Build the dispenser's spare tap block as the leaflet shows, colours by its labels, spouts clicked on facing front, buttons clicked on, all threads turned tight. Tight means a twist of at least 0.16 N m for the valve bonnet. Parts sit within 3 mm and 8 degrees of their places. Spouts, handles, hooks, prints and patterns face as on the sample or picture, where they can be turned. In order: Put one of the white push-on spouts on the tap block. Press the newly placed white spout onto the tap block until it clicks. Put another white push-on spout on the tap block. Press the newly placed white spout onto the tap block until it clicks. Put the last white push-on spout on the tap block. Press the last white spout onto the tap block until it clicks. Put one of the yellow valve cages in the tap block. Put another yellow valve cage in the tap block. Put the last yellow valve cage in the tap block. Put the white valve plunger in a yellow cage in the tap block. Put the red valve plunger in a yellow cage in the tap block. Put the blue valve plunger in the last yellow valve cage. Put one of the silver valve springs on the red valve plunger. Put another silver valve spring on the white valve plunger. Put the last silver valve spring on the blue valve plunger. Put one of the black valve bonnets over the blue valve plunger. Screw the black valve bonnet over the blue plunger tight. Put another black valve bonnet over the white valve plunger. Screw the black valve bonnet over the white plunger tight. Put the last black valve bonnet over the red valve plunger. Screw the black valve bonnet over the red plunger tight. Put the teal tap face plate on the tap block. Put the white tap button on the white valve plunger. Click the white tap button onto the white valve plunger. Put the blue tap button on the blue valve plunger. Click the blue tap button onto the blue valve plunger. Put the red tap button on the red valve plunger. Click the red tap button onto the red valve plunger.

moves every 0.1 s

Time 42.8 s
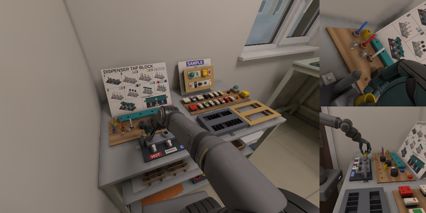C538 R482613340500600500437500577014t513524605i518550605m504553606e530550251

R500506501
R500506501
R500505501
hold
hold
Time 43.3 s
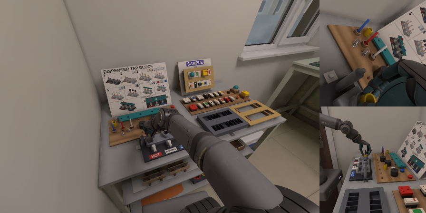C538 R482615341500600500436500577014t513524605i518550605m504553606e530550252

hold
R501500501500498500500t500505499i500499500m500497499
R501500501500496500500t500502500m500499500
R501499501t500499500i500501500m500501500
R501497500t500499500i500501500m500501500
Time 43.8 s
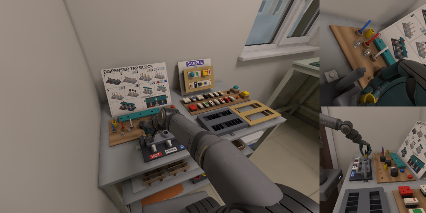C538 R482615341500600501434500575017t513523605i518550605m503554606e530550252

R500491500500499500500t500498500i500502500m500502500
R497483502t500498500i500503500m500503500
R487476508t500495500i500508500m500506500
R475473515t500494500i500510500m500508500
R461481523i500508500
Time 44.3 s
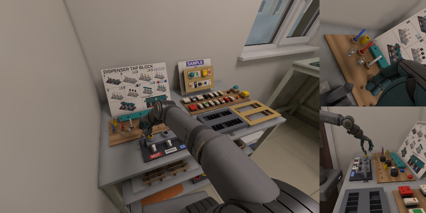C538 R477607343501600501433500575030t512517605i518559605m503561606e529549254

R452492528500501500500
R446502530i500502500
R444505531500502501500
R443506531
R444506531
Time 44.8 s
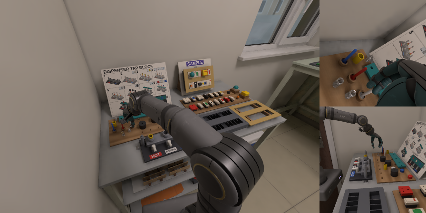C538 R455608355501600500435501576034t512516605i518562605m503563606e521549273

R444506531500501501500
R445506530
R448506529
R453508526501501501500
R463512521
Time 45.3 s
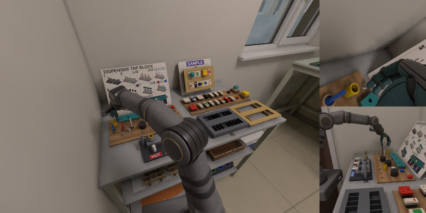C538 R433610367500600499436501577035t512516605i518563605m503563606e509558292

R472518515
R484521510
R492521505
R498514502
R500507500500500500500
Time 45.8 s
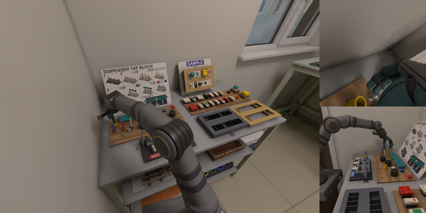C538 R427618370500600500436500577035t512516605i518563605m503563606e503564298

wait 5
R501499500
hold
hold
R502504500t500507500i500495500m500494500
R502509499
R502513499i500495500m500494499
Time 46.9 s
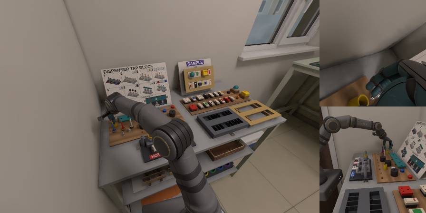C538 R428620370500600500436500577024t513521605i518558605m503558606e503564298

R502513500t500506500i500495500m500493499
R501509500i500495500
Rt500505500i500495500m500495500
R501502500t500500499i500495500m500501500
Ri500494500m500501500
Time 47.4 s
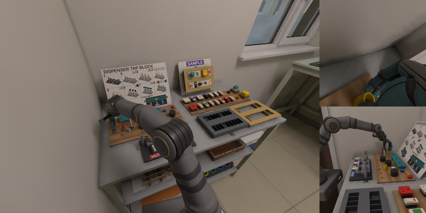C538 R428623370500600500436500577017t513524605i518552606m503555606e503564298

Rt500506499i500498499m500497499
Rt501509499i500498499
Rt501508499i500500499
hold
R501495501t500505498i499498499
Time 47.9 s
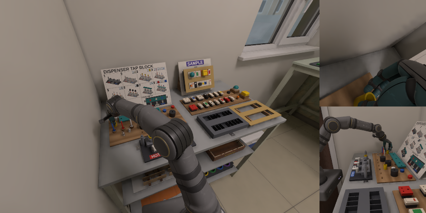C538 R428623370500600500436500577014t513526605i518552605m503554606e503564298

R501487501
R501473501
R501456500
R510449497
R525452492500501500500
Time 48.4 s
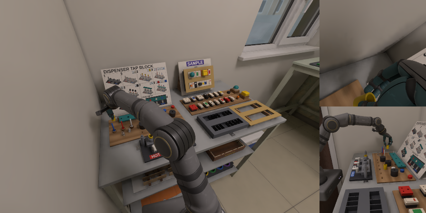C538 R429609370500600500436500577014t513526604i517551605m503554606e504563297

R543467487500504500500
R556483483500507500500t499505499
R563495481500509500500
R565502480500509500500m501496498
R565504480499510500500t499506499
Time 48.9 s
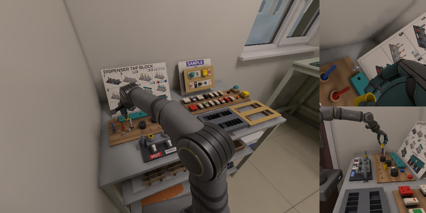C538 R452604362499600501444499583014t513526605i517551605m503554606e516552282

R565504480499510499500
R565503480499510499500m500496499
R565503480499510499500
R565503480499510500500
R565504480499510500500
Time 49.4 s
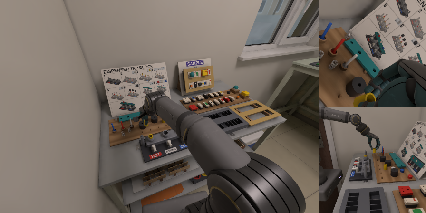C538 R479605354499600500457499590014t512526605i517551605m503554606e526548263

R563504481500509500500
R559504482500508499500
R548506486500507499500
R533510491
R518512496
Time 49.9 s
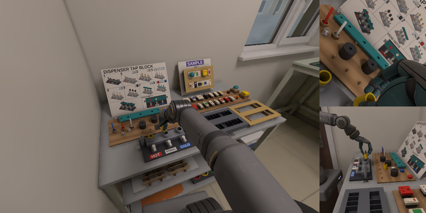C538 R499608347499600501466499594014t512526605i517551605m503554606e531550249

hold
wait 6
R500500501
hold
hold
R500501501499500499500
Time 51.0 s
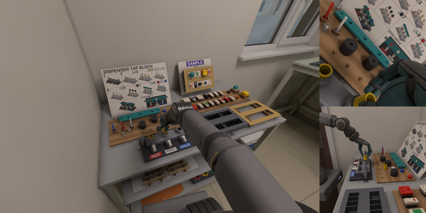C538 R500610347500600501466499594014t512526605i517551605m503554606e531550249

R500501500500500497500
R500503500
R500504500500500498500
R500506501
R500506501
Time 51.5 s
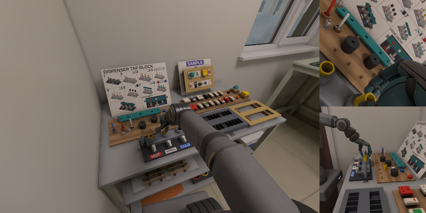C538 R500611347503600500466501594014t512526605i517551605m503554606e530550249

R500507501
R501507501
R501507501
R501507501
R500506500
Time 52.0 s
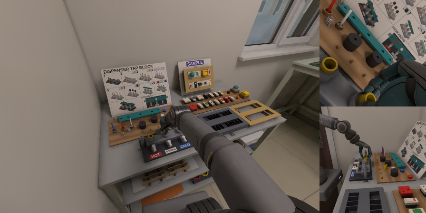C538 R500614347503600500466501594014t512526605i517551605m503554606e530550250

R500506500
R500505501
hold
hold
hold
R501501500500498500500t500505499i500499500m500497499
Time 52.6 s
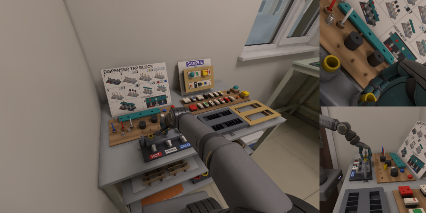C538 R500615347503600500466501594014t512526605i517551605m503554606e530550250

R501500500500496500500t500502500m500499500
Rt500499500i500501500m500501500
R500497501t500499500m500501500
R500490502t500498500i500502500m500502500
R500483506t500498500i500503500m500503500
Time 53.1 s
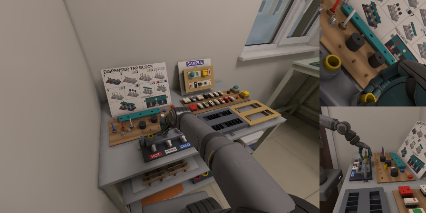C538 R500615347503600500463501593018t512524605i518552605m503556606e531550250

R500482521t500494500i500506500m500505500
R499487538t500492499i500509500m500507499
R498498555500502501500t500494499m500505499
R498508562500502502500m500502500
R499515561500503502500
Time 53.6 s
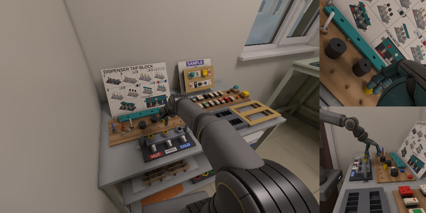C538 R500611362502600500464501593034t512516604i518562605m503563605e527548264

R499517556500502502500
R499518541
R500518526501501501500
R501513512
R501507505
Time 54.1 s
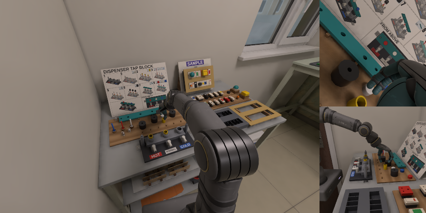C538 R499618378500600500466501594034t512516604i518562605m503563605e524551280

hold
hold
R500500500
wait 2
R501505500t501503500i500498500m500497500
R502509499t501505500i500496500m500495500
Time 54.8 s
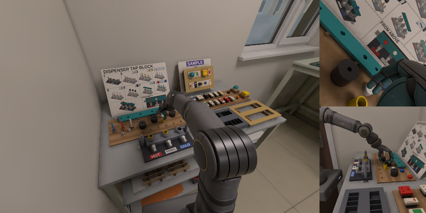C538 R499619379500600500466500594033t512516604i518562605m503562605e524551281

R502514499i500496500m500495500
R501514499t500504500i500496500m500495500
R500510500t500503500i500496500m500495500
Rt500503500i500496500m500495500
Rt500503500i500496500m500494500
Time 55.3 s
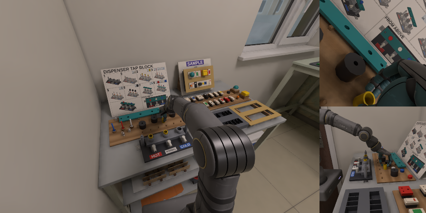C538 R499623378500600500466500594020t513522604i518555605m503554606e524551281

Rt500504500i500496500m500494500
Rt500499500i500496500m500500499
Ri500495500
Rt500503500i500499500m501497499
Rt500508498i500499499m501495499
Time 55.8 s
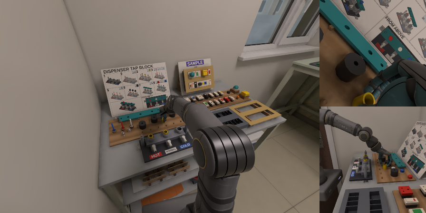C538 R499623378500600500466500594017t513521605i518551606m503552605e524551281

R501496500t500507499i500500499
R503488498i500499499
R510480489t500505499
R521474476499500500500
R531471463i500498500
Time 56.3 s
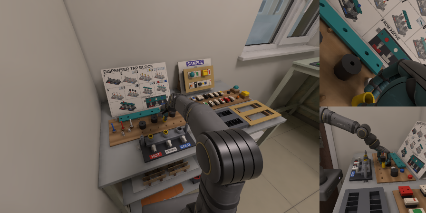C538 R502618375500600500466500594016t513523605i518552605m504551606e525550277

R537470456
R538472455498500500500
R536476457t500506499
R529486465
R520500476
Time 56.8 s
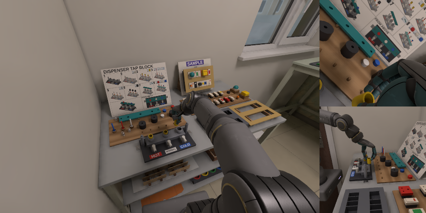C538 R516607358500600499466501594016t513523605i518552605m504551606e529549257

R511508488i500497499
R505509496499500500500
hold
hold
hold
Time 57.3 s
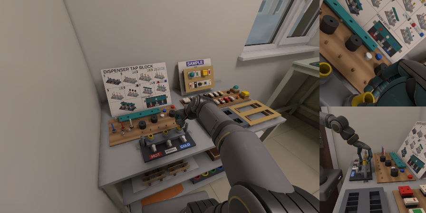C538 R519610354500600498466502594016t513523605i518551605m504551606e530549254

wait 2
R501501501501500499500
R501502501501500498500
R501504501
R500505501
R500506501
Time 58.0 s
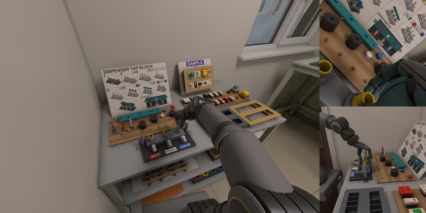C538 R519611354502600499466502594016t513523605i518551605m504551606e530549254

R500507501
R500507500
R500507500
R500506501
R501506501
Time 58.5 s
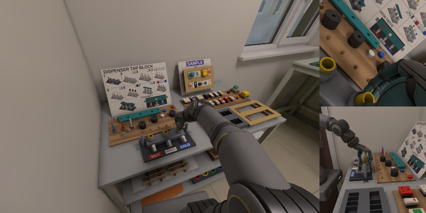C538 R519614354502600499466502594016t513523605i518551605m504551606e530549255

R501507501
hold
hold
R500501501
hold
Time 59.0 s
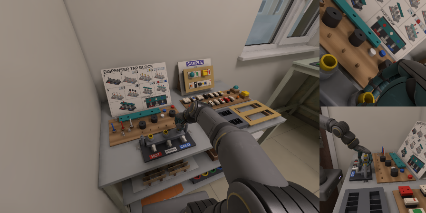C538 R519615354502600499466502594016t513523605i518551605m504551606e530549255

hold
R500500500500498500500t500505499i500499500
R500500500500496500500t500502500m500499500
R500499501t500499500i500501500m500501500
R500497501t500499500i500501500m500502500
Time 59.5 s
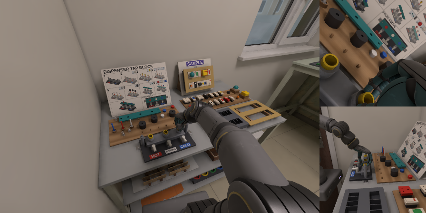C538 R519615354502600499463502593018t514521605i518552605m504552606e530549256

R500493501t500498500i500502500m500502500
R500489500t500498500i500503500m500503500
R501490500t500495500i500506500m500506500
Rt500498500m500506500
Ri500504500
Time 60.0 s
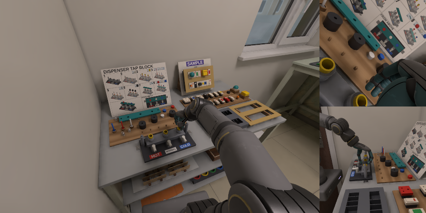C538 R519612354502600499463502593028t513518605i518558605m504559606e530549255

Rt499501500
R500500501
hold
R497498502t500503499i500498500m500498499
R492495502t500507498i499497499m500497499
R479493505t500504500i500498500m500497500
R462494508t500501500m499500500
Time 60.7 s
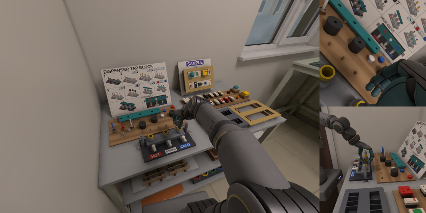C538 R516611355502600499463502593021t513523604i518557605m504557605e530549255

R448495511500501500500t500503500i500497500m500499500
R440497513500501501500t500499500i499500500
R437497513t500503499i500498499m500498499
R436497514501501501500t500499500i500499500m500499500
R435496513501501501500t500503500i500498500
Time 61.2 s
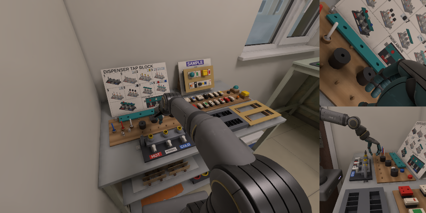C538 R491609360502600499464502593018t513525604i518555605m503556605e527548263

R435496513t500504499i500498500
R436497513m500499500
R436497513501501501500t500497500i500501500
R438497513t500496501
R442497512501501501500
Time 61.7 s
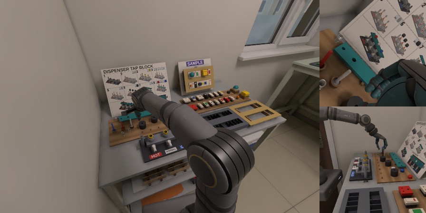C538 R464608365501600500465501594017t513525604i518555605m503555605e521550277

R453501510
R468507507500501501500
R483510504
hold
hold
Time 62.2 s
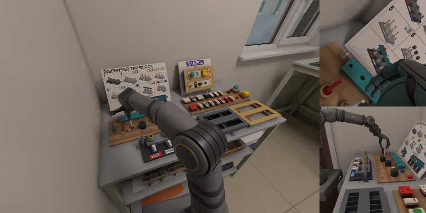C538 R453610368500600500467501594018t513524604i518555605m503555605e515553285

hold
R501500500
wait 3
R501504500t500504500i500497500m500496500
R501510500
R501517500t500504500i500497500m500496500
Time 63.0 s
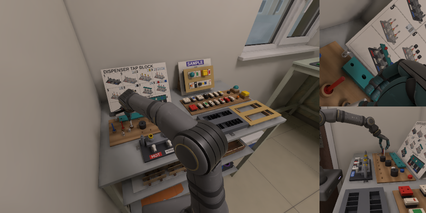C538 R453612368500600500466500594012t513527604i518552605m503551605e515553285

R501522500t500504500i500496500m500496500
R501522500m500496500
R501518500t500504500i500496500
R501511500t500501500i500499500m500499500
Rt500501500
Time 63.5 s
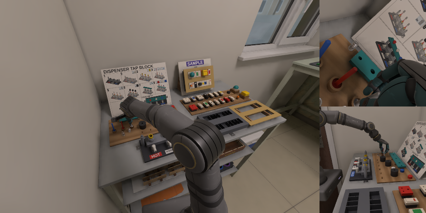C538 R453620367500600500466501594004t513531604i518548605m503547605e514554286

hold
Rt500501500i500499500
Ri500499500
hold
hold
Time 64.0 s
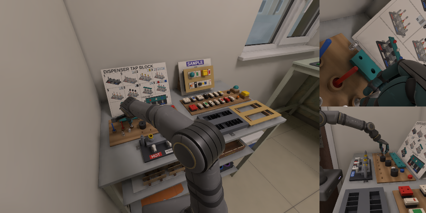C538 R453620367500600500466500594003t513532604i518548605m503547605e514554286

R501491501t500501500
R502480500
R509464497
R519455492m500499500
R536461486
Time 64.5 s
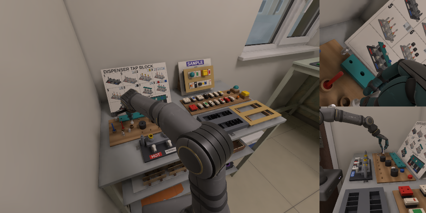C538 R456609366500600500466500594002t513532604i518548605m503547605e516552283

R551474479
R561487475500500500500t500501500
R565492473i500499500
R566494473
R566495473
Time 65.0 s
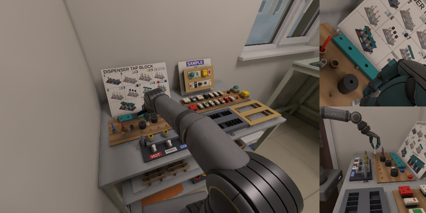C538 R481603356500600501466499594002t513533605i518547605m503547605e525548263

R563495474m500499500
R558497476
R544503482
R529509489t500502500i500499500
R514509496
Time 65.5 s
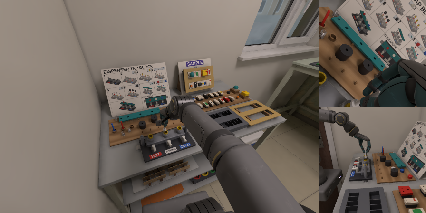C538 R500604347500600500466500594001t513533605i518547605m503547605e531550248

Rm500499500
R502501501500500500500m500498499
R501500501
hold
Rm500499500
